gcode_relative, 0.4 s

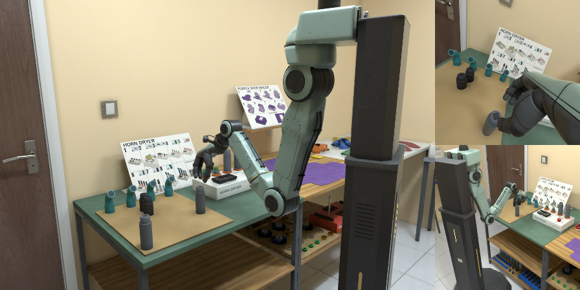R 561 -111 166, 12 21 -97, 88 -47 1, 43, tips 19 25 148, 31 88 150, 8 88 150, -13 48 80. Base. Camera -232 968 584, 54 -82 -21, -84 -55 -2

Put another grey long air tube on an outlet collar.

G91 G1 X-3.6 Y13.6 Z-13.0 A0.5 B-0.3 C0.1 S43.3
